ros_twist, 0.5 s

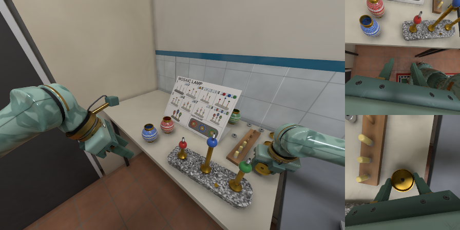R 441 -410 36, 21 -15 -97, -55 -83 1, 57. L 483 97 180, 23 -45 -86, -89 -46 0, 45. Base. Head -8 32. Camera 215 -13 461, 84 -12 -53, -14 -99 0

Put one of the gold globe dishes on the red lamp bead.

right_twist: {linear: {x: 0.083, y: 0.145, z: 0.128}, angular: {x: 0.00, y: 0.00, z: 0.60}}
right_gripper: {position: 0.047}
left_twist: {linear: {x: 0.000, y: 0.000, z: 0.000}, angular: {x: 0.00, y: 0.00, z: 0.00}}
left_gripper: {position: 0.045}
cmd_vel: {linear: {x: 0.000, y: 0.000}, angular: {z: 0.000}}
head: {pan: 0.00, tilt: 0.00}
